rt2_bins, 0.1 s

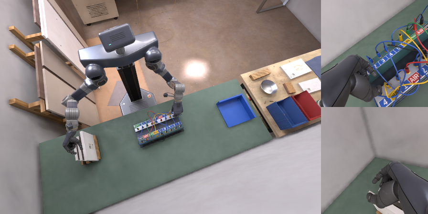R 555 -432 1178, 73 22 -64, 30 -96 1, 15, tips 15 26 124, 15 67 126, 7 44 74, -10 40 66, -21 39 59. L 479 252 1000, -2 -19 -98, -99 17 -1, 13, tips 15 -27 124, 15 -67 126, 6 -43 75, -10 -40 66, -22 -39 60. Base. Camera 784 20 2131, -32 13 -94, 34 94 1

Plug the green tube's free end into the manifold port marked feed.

0 128 128 128 128 128 128 217 128 128 128 128 128 128 128 128 128 128 128 128 128 128 128 128 127 127 127 129 126 220 128 128 128 128 128 128 128 128 128 128 128 128 128 128 128 128 128 128
